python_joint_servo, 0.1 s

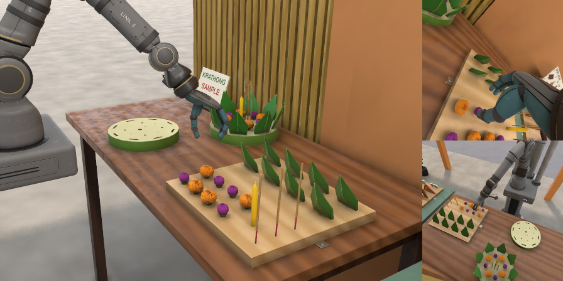R joints -1 21 -26 117 -9 7 10, 477 -198 119, -7 -15 -99, 91 -42 0, 44, tips 13 11 104, 18 68 105, 3 69 106. Torso joints 558. Base. Camera -55 -1094 507, 48 80 -36, 86 -51 0
arm.servo_j([-0.018, 0.373, -0.455, 2.046, -0.159, 0.122, 0.173])
arm.gripper.move(0.044)
arm.move_thumb(0.013, 0.011, 0.104)
arm.move_index(0.018, 0.068, 0.105)
arm.move_middle(0.003, 0.069, 0.106)
torso.move(0.558)
base.move(0.000, 0.000, 0.000)

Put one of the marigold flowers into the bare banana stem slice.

arm.servo_j([-0.073, 0.455, -0.503, 2.050, -0.154, 0.057, 0.228])
arm.gripper.move(0.046)
arm.move_thumb(0.013, 0.010, 0.104)
